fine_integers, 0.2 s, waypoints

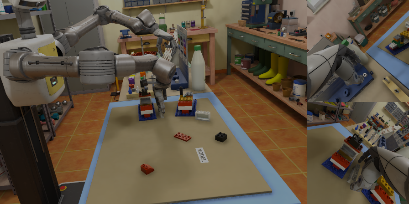R 607 -79 54, 0 0 -100, -13 99 0, 53, tips 11 4 134, 16 98 135, 7 47 80, -11 44 71. L 684 272 228, 0 0 -100, -98 21 0, 44, tips 14 -21 134, 26 -81 135, 7 -81 135, -11 -44 71. Base. Camera 575 -1170 520, 0 93 -37, 99 -4 -9
60656,-7910,5392,-2057,31342,73,5252,1095,387,13375,1638,9790,13532,686,4728,7997,-1057,4353,7123,68382,27229,22805,19759,-24415,11,4406,1368,-2061,13380,2560,-8086,13514,680,-8089,13477,-1064,-4380,7125,0,0,0

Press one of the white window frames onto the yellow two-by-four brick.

60650,-7986,3633,-1824,31360,44,5296,1118,327,13374,1643,9827,13530,687,4734,8019,-1057,4386,7046,68397,27186,22801,19786,-24420,-28,4388,1373,-2014,13387,2585,-8146,13518,677,-8084,13481,-1067,-4410,7050,2,4,1
